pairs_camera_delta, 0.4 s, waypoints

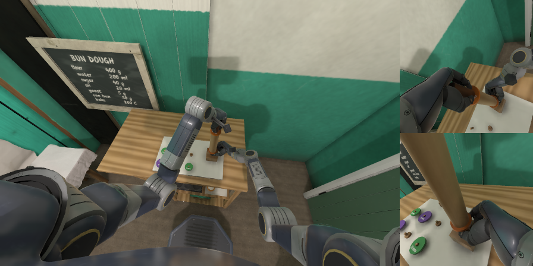R 81 113 864, -74 41 53, -4 -81 58, 11, tips 17 29 124, 16 65 125, 6 45 62, -10 43 56, -22 42 51. L 78 -22 670, -3 55 83, -68 60 -42, 16, tips 18 -31 124, 25 -60 125, 5 -64 125, -10 -43 56, -22 -41 51. Base. Head 8 54. Camera 841, 0 -59 -81

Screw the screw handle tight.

R: position x=+0 y=+0 z=+0 rotation rx=+0.0 ry=+0.5 rz=-0.5 grip=-11 thumb thumb_x=+3 thumb_y=+36 thumb_z=-17 index index_x=+7 index_y=-37 index_z=-20 middle middle_x=+0 middle_y=-1 middle_z=+1 ring ring_x=+0 ring_y=-1 ring_z=+0 little little_x=+0 little_y=+0 little_z=+0 | L: position x=+0 y=+0 z=+0 rotation rx=-0.3 ry=+10.3 rz=+14.3 grip=-15 thumb thumb_x=-4 thumb_y=-26 thumb_z=-10 index index_x=-3 index_y=+11 index_z=-4 middle middle_x=+1 middle_y=+16 middle_z=-7 ring ring_x=+0 ring_y=+0 ring_z=+0 little little_x=+0 little_y=+0 little_z=+0 | base forward=+0 left=+0 turn_left=+0.1 | head pan=-0.6 tilt=+0.3
